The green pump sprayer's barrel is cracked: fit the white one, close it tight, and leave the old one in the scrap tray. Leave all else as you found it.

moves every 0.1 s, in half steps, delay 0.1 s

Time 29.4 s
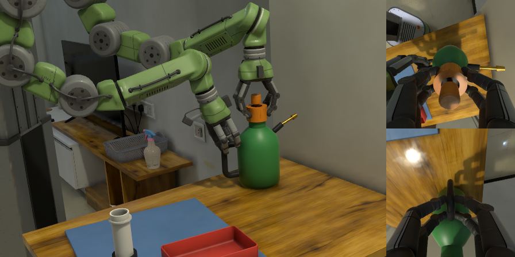C516 R516615596532594511468500595010t518487646i518513646m482513646r482487646e421566571 L538594603500600500595500530038t519527646i518472646m482471646r482528646e470551636

L498496501500384500500
L498496501499386498500
L498496501499384498500
L498496501500386500500e498486501
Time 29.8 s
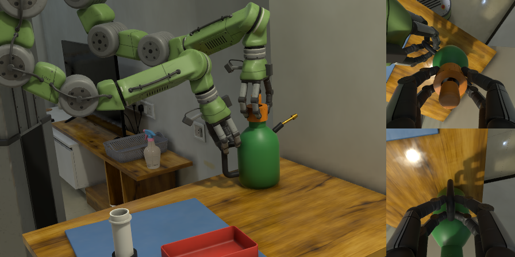C516 R516615596532594511468500595010t518487646i518513646m482513646r482487646e422566571 L538594603500600500543500590038t519526646i518472646m482471646r482527646e470549636

L498496501500386500500
L498496501500386500500
L498496501500386500500
L498496501499386498500
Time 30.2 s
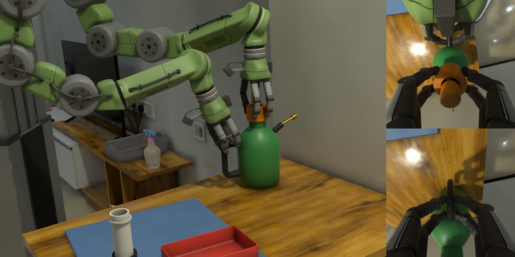C516 R516615596532594511468500595010t518487646i518513646m482513646r482487646e422566571 L538594603500600501464499593038t519527646i518472646m482472646r482528646e469545636

L498496501499386498500e500486500
L498496501499386498500
L498496501500386500500
L498496501500386500500
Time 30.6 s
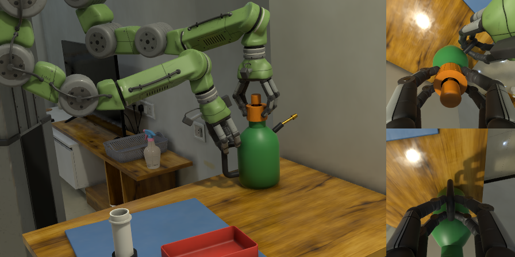C516 R516615596532594511468500595010t518487646i518513646m482513646r482487646e422566571 L537594603500600500408500539038t519527646i518472646m482472646r482528646e469542637

L498496501499386498500e500484500
L498496501499386498500
L498496501499386498500
L499496502500386500500e502488499
